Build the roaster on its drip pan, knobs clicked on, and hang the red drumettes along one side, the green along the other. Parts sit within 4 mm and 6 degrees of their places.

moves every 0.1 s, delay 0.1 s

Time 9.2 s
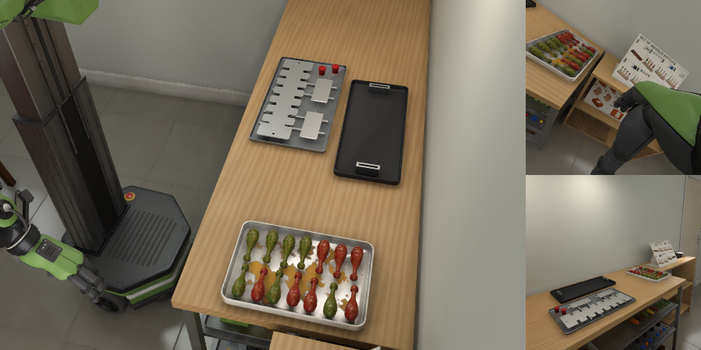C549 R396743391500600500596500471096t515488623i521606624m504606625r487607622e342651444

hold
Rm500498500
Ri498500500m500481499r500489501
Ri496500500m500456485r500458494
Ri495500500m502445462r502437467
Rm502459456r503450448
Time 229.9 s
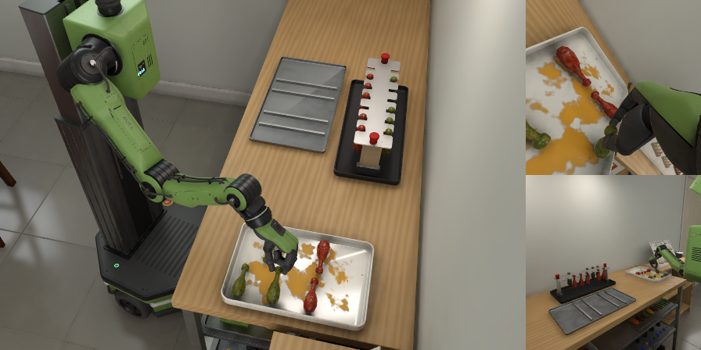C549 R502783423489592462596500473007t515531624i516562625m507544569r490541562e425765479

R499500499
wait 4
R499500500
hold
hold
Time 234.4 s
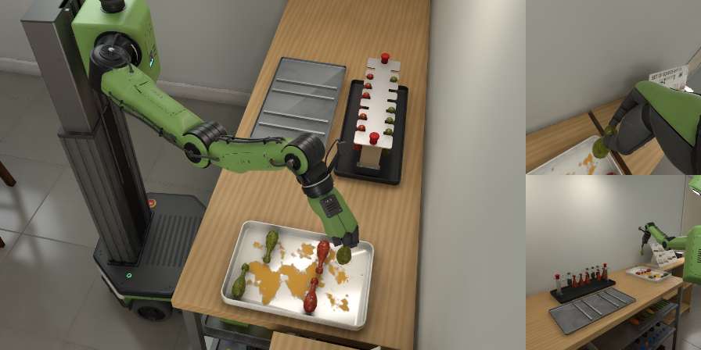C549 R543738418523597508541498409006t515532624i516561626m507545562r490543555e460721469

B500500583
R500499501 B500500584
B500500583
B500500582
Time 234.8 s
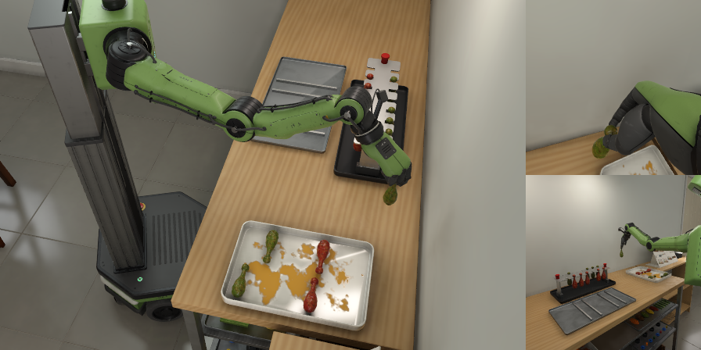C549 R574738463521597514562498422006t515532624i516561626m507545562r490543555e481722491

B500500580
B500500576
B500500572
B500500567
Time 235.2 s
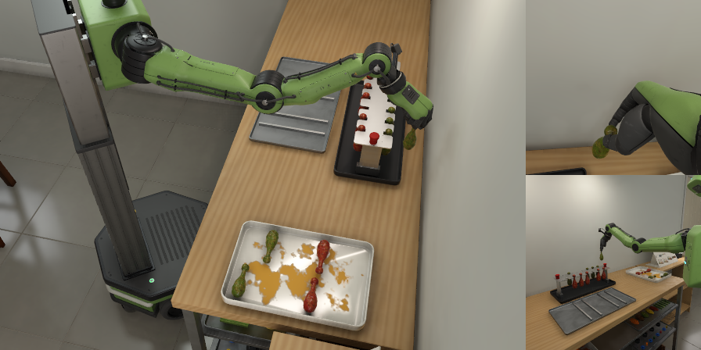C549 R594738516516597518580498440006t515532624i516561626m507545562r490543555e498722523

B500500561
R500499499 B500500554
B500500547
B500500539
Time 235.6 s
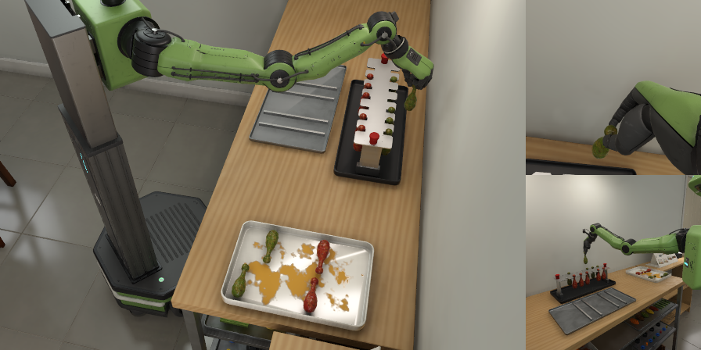C549 R600738549513597521588498453006t515532624i516561626m507545562r490543555e503722539

R500499499 B500500531
B500500522
R500499499 B500500514
R500499498
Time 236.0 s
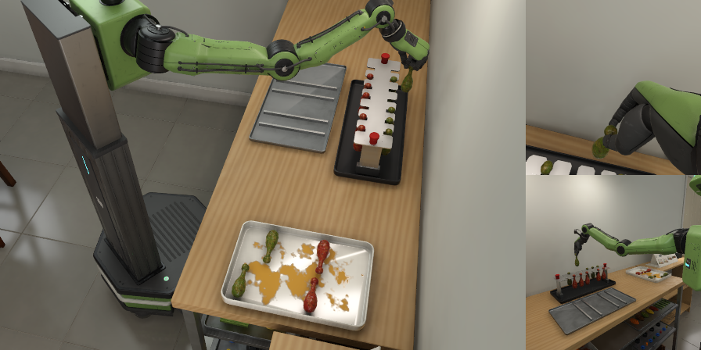C549 R600738567512597522592498461006t515532624i516561626m507545562r490543555e505722551

hold
hold
hold
hold
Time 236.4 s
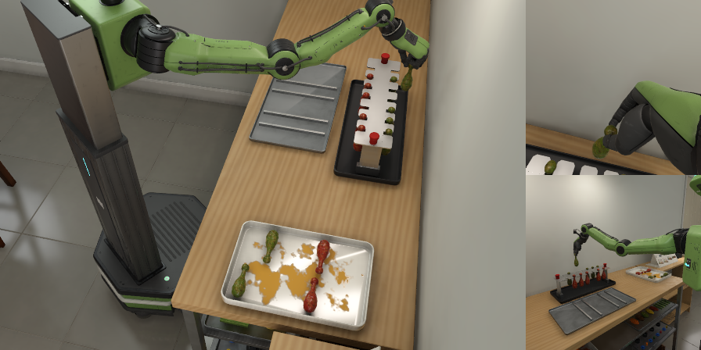C549 R600738568511597522592498461006t515532624i516561626m507545562r490543555e506721552

R500501500
R500508498500502500500
R500518495500504499500
R500529492499506499500
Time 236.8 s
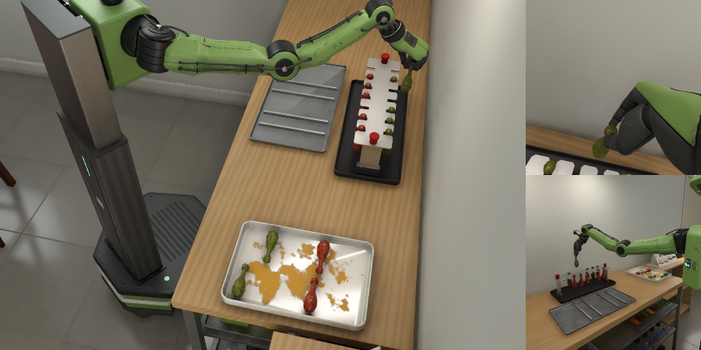C549 R601742567513597521591497459006t515532624i516561626m507545562r490543555e505724551

R499537490499507498500
R497539492500507498500
R494538495500505499500
R490532499500504500500
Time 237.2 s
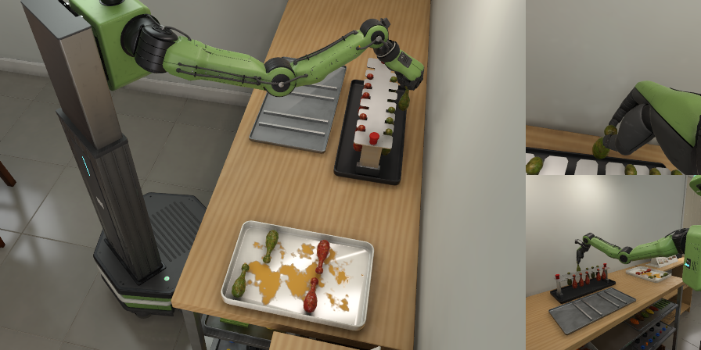C549 R600758563517597519587495450006t515532624i516561626m507545562r490543555e502736547

R487525502500504500500
R485514504500503500500
R485506504500502500500
R486502504500502500500
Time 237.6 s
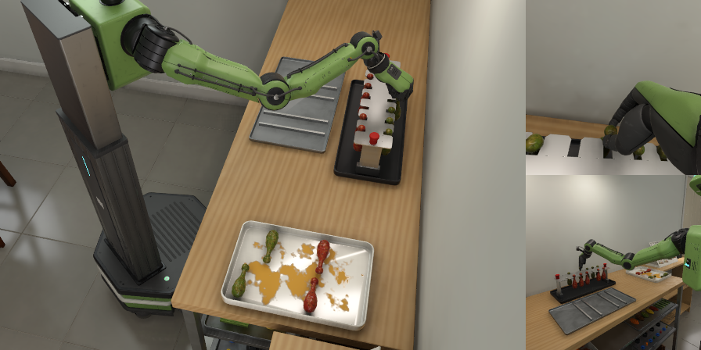C549 R594765564518597518584495446006t515532624i516561626m507545562r490543555e498745544

R487503503t501509497i501491497
R492502502500501501500t500503499i500497499
Rt500499500i500501500
Rt500498500i500502500
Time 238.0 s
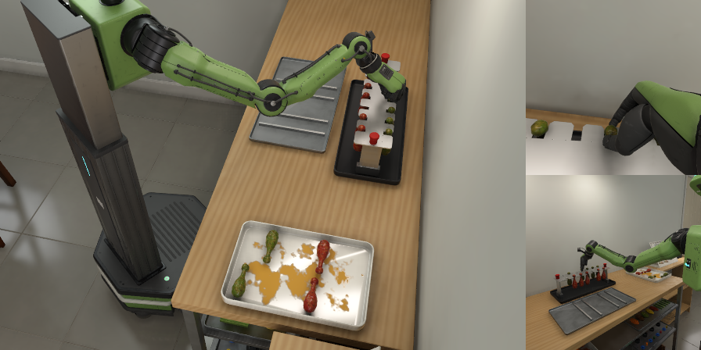C549 R590766565518597518583495445008t515531624i515562626m507545562r490543555e497748543

Rt500497500i500503500
Rt500496500i500504500
Rt500494500i500507500m500499505r500498505
Rt500495500m499500507r500498507
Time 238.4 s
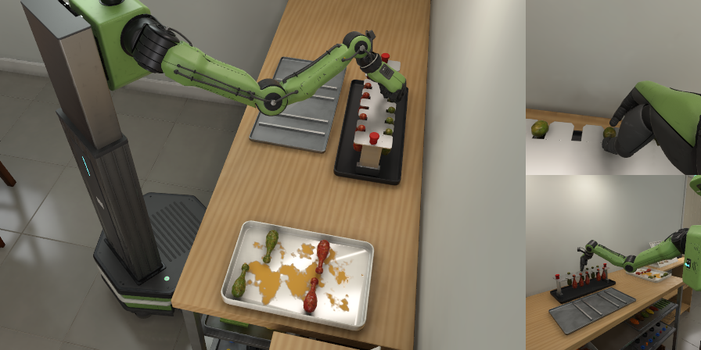C549 R590766565517597518583495445013t515527624i515566626m507545562r490543555e497748543

Rm499501507r500498508
Rm499500506r500499506
Rm500500502
Rm500500502r500500502
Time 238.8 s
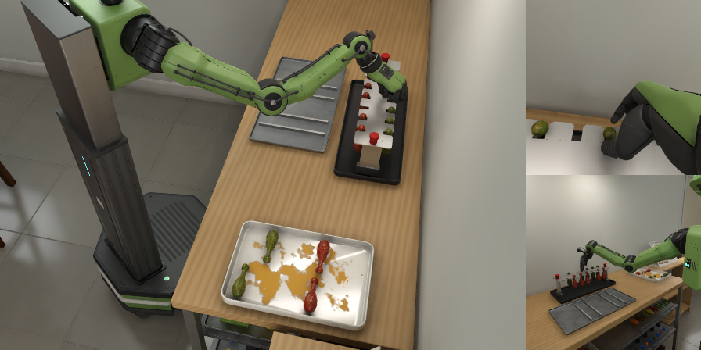C549 R590766565517597518583495445019t515524624i515571626m506544571r490540564e497748543

Rm500500502
Rm500499503
Rm500500502
R500498500m500500501
R500489500
R500479500
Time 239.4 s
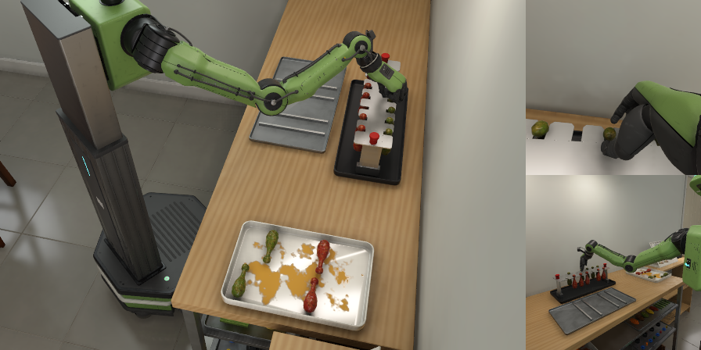C549 R590765565517597518583495445019t515523624i515571626m506544574r490540566e497748543

R500473500
R500474500
R500484501500500500500
hold
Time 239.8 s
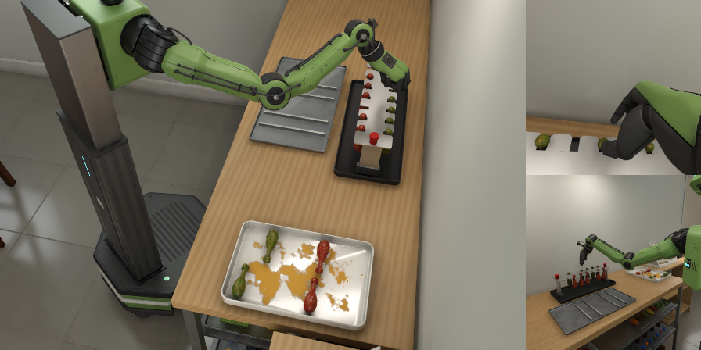C549 R590754565517597519584496445019t515523624i515571626m506544574r490540566e499743545

R500500501500500500500
R500500500
hold
B500500495
B500500485
B500500473
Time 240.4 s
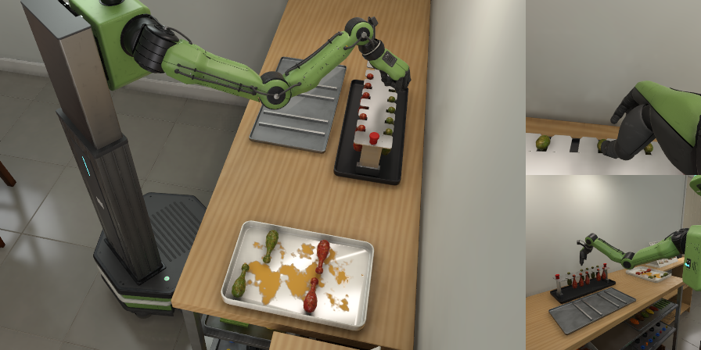C549 R590754563517597519583496445019t515523624i515571626m506544574r490540566e499743543

R500500498 B500500462
B500500453
R500499499 B500500444
B500500437
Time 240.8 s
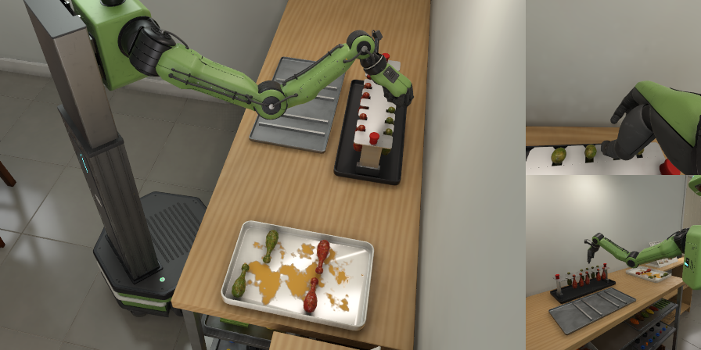C549 R589755542519597517577496436019t515523624i515571626m506544574r490540566e496743532

B500500431
R499500499 B500500426
B500500422
B500500420
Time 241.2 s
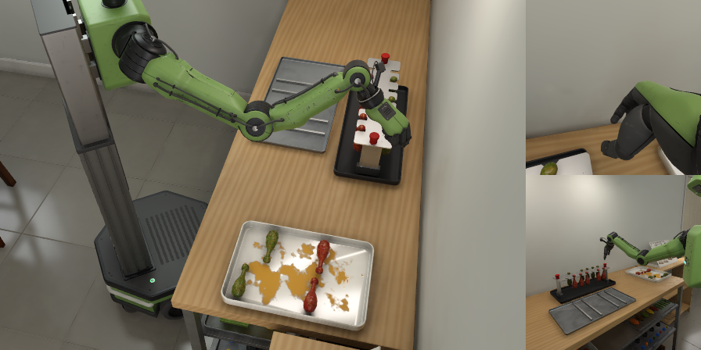C549 R580754501522597512563496422019t515523624i515571626m506544574r490540566e487743509

B500500419
B500500421
B500500423
B500500427
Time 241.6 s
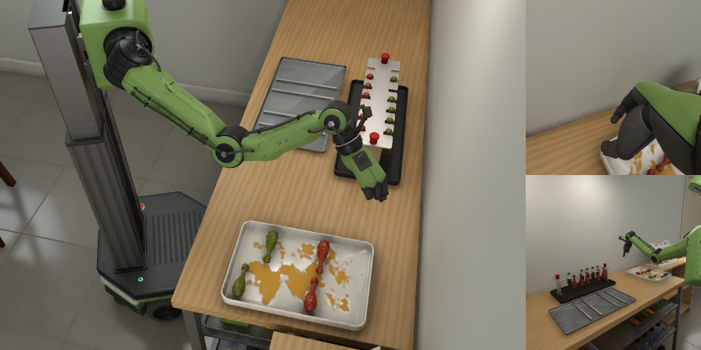C549 R555754450525597506540496408019t515523624i515571626m506544574r490540566e466743481

B500500433
B500500440
B500500448
R500500501 B500500457
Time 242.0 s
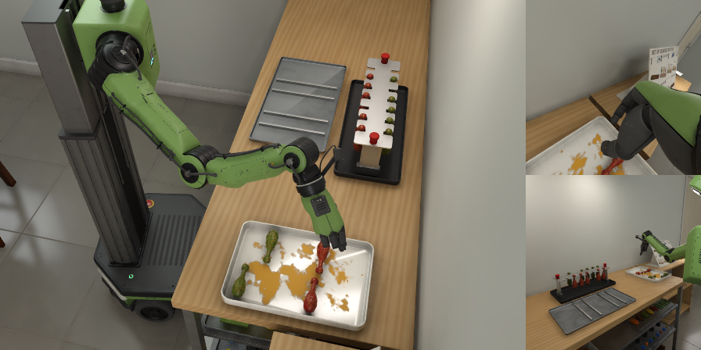C549 R529754419525597501521496402019t515523624i515571626m506544574r490540566e449743467

B500500467
R501500501 B500500478
B500500489
R501500502
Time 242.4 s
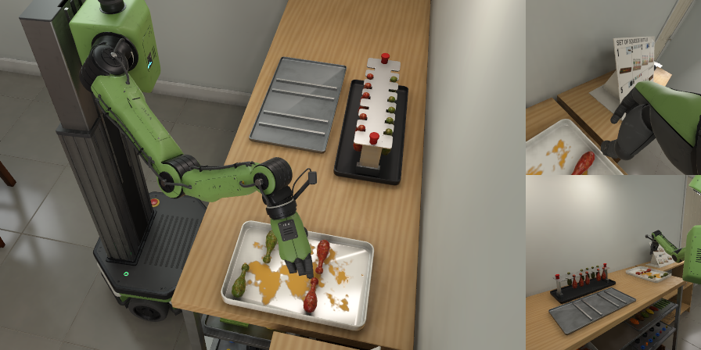C549 R516754406526597499513496401019t515523624i515571626m506544574r490540566e441743462

hold
hold
hold
R500500501500499500500i499499500
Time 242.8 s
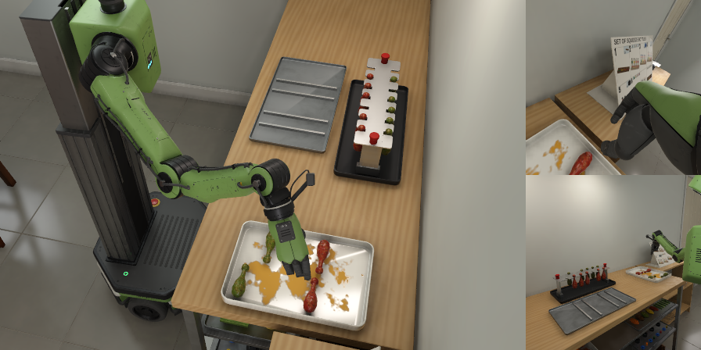C549 R516755406526597499513496401019t515523624i515571626m506544574r490540566e441743462

R502504504498495503500t501503499i500496499
R505509507497490506500t501509498i501491498m500500498r500500498
R508514511495484509500t500500501i500499500m500500501r500500501
R510518515493479512500t500498501m500500501r500500501
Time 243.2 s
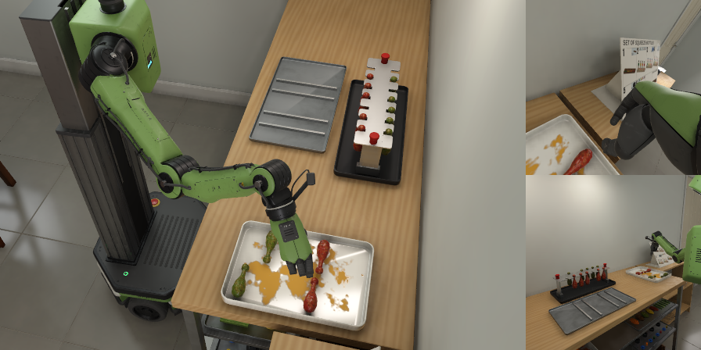C549 R518758409518598498527493404011t516529623i516565624m506544573r490540565e442745464

R511521518491475514500i499504501
R512523519490473514500
R512523519489472514500t500499500
R512523519488472515500
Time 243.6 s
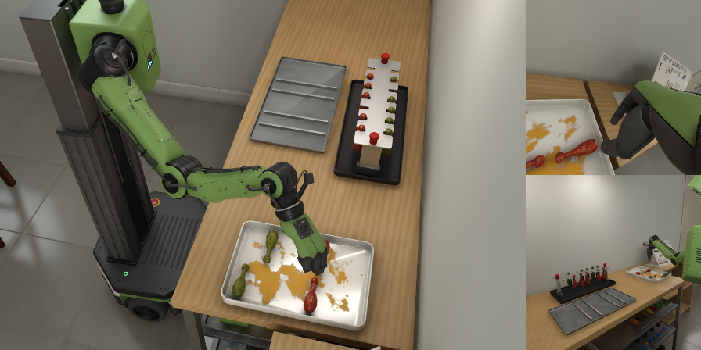C549 R522768416500599486563490423017t515525624i515569625m506544574r490540566e443750469

R511522519488472514500
R510523519488472514500
R510520518488474513500
R509518516489476512500
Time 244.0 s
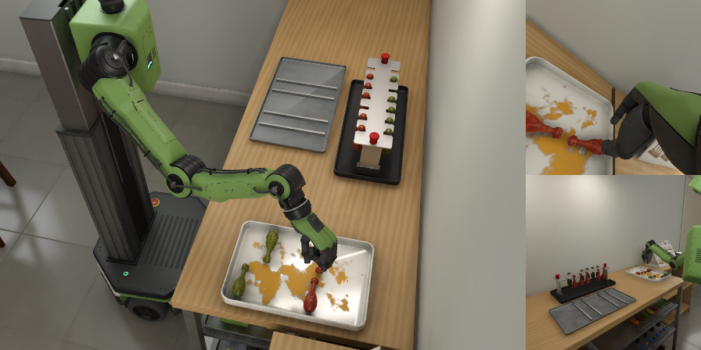C549 R525776422490594469588494452017t515524624i515569625m506544574r490540566e443754473

R507514512491481509500
R504510508494487506500
R502505505497494503500
R501501502499498500500
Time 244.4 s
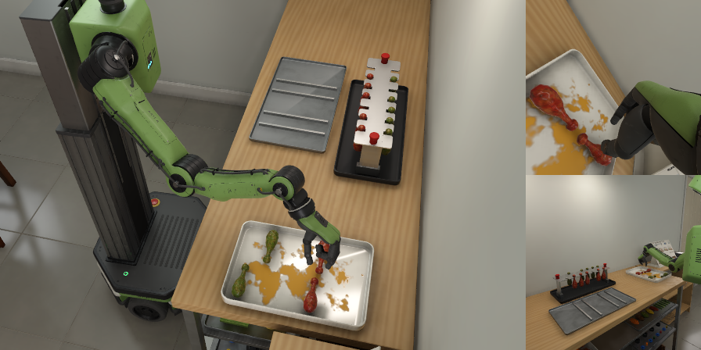C549 R527781427488588455597501476017t515524624i515569625m506544574r490540566e444758477

hold
R501500500500500500500
hold
hold
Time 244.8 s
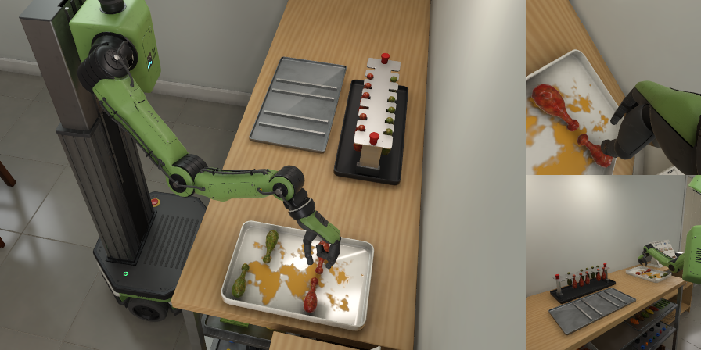C549 R527781427488588455597501476017t515524624i515569625m506544574r490540566e444758477

R498510499
R495522496
R494532494500501500500
R495534495
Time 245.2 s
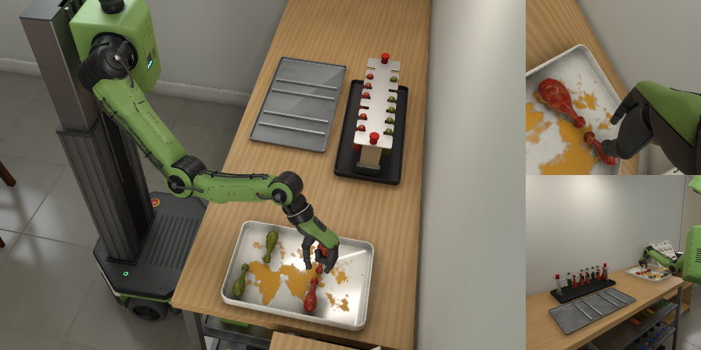C549 R526789425488588455597501476017t515524624i515569625m506544574r490540566e442760477

R497528498
R499520500
R500510500
R500503501500500500500
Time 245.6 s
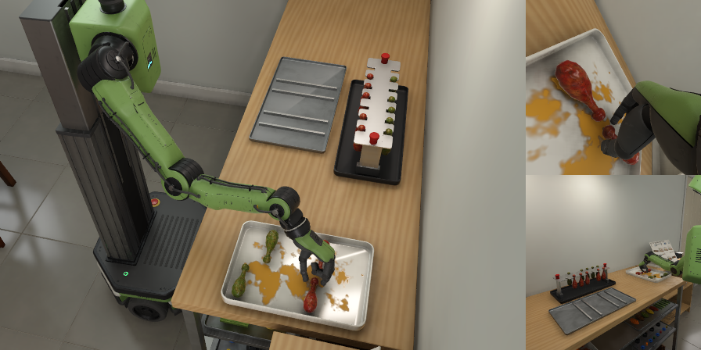C549 R525798424488589455597500476017t515524624i515569625m506544574r490540566e440762478

hold
Rt500504500i500495500
R500500500t500505500
Rt500505500i500494500
Rt500504500i501494500
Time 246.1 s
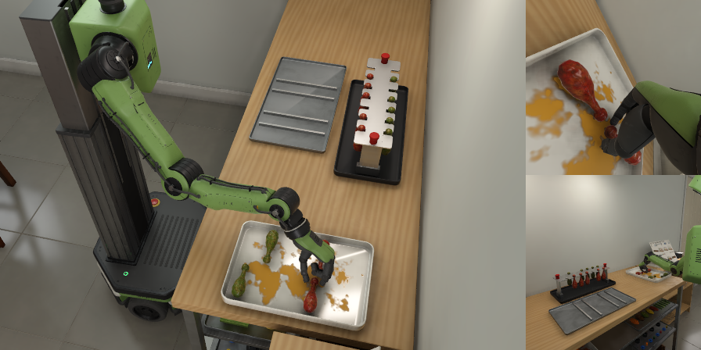C549 R525799425488589455597500476011t515528624i515565626m506544574r490540566e440762478

Rt500504500i501494500
Rt500504500i501494500
Rt500503499i500496499m500500499r500500499
Rt500504498i500496498m500500497r500500497
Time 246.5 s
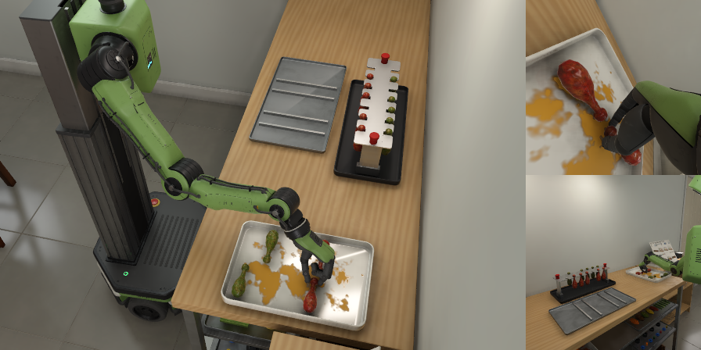C549 R525798425489589455597500476008t515530625i516561626m506544574r490540566e440762478

hold
Rm500500497r500500497
R500498500m500500497r500500497
R500492500499500500500
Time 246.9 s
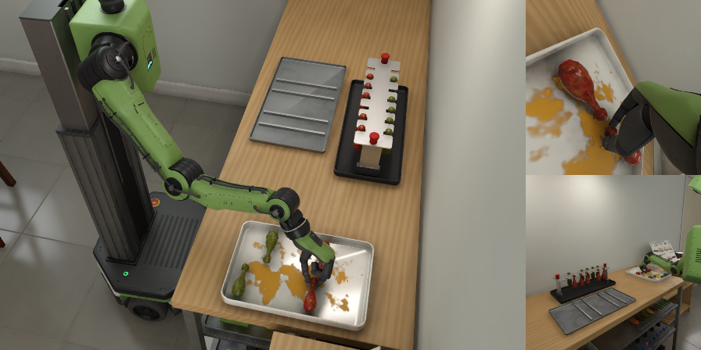C549 R525798424488589455597500476007t515530624i515561625m506544570r490541562e440762478

R500484499
R499480497498500500500
R498478495498500500500
R498478492498500501500
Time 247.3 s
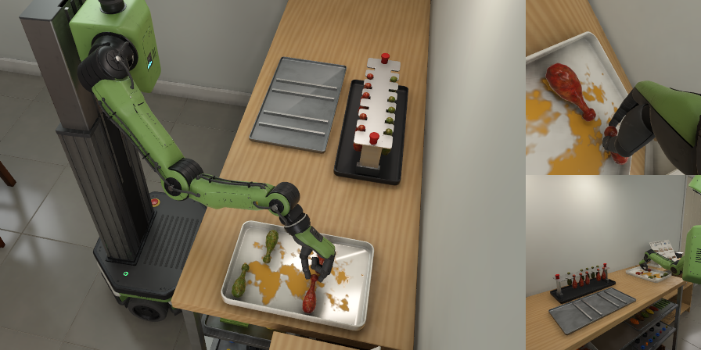C549 R525791423489587453597500476007t515530624i515561625m506544569r490540561e440761476

R498479489498500501500
R497483488497500501500
R497486488
R498492492498500500500
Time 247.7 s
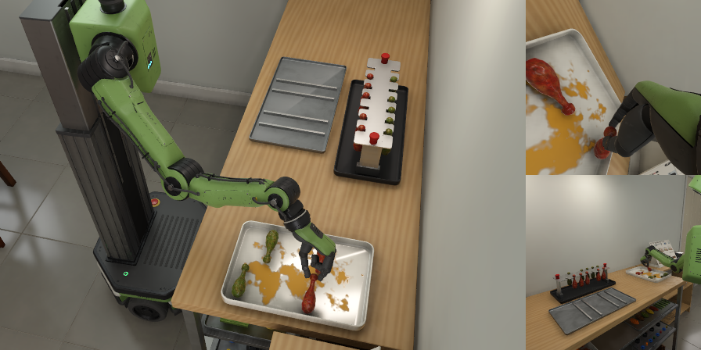C549 R524784419487586450597500476007t515530624i515561625m506544569r490540561e441758474

R499497497
hold
hold
Rt501505499i501495499m500500499r500501500
R500498500t501510498i501490497m500500498r500501499
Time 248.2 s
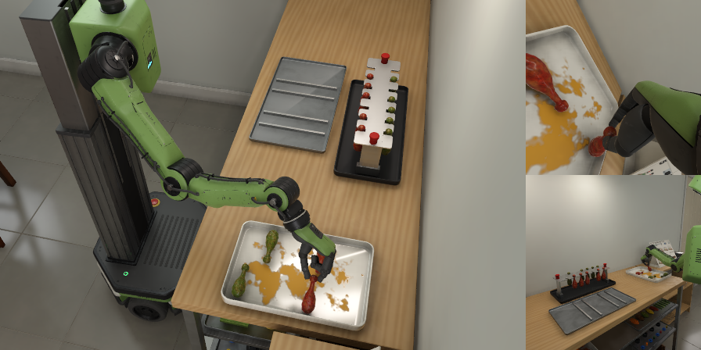C549 R524782417487585449597500476007t515530624i516561625m506544569r490541561e441757473

R500489500t502516495i503485494m500500497r500501498
R501478502500501500500t502517495i503484494m500500497r500501497
R507469512502500499500t502518494i503483494m500500497
R514466525505500499500m500500497r500501498
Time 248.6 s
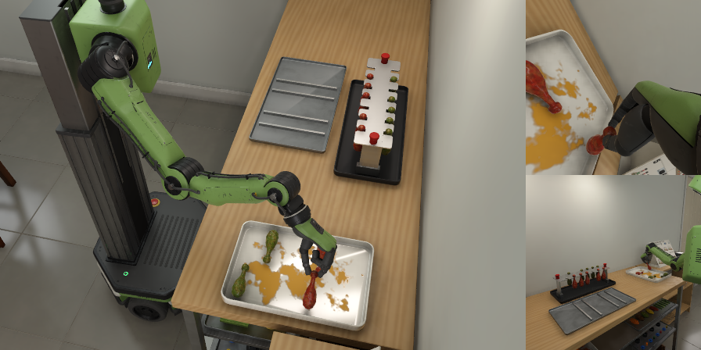C549 R525775419488586450597500475005t516532624i516559625m506544565r490542558e443755473

R522470539508499498500i502483493m500501498r500501498
R527476549510498497500t502519494i503482493m500501498
R529480553510497497500
R528480554510497497500t502520493i503481492
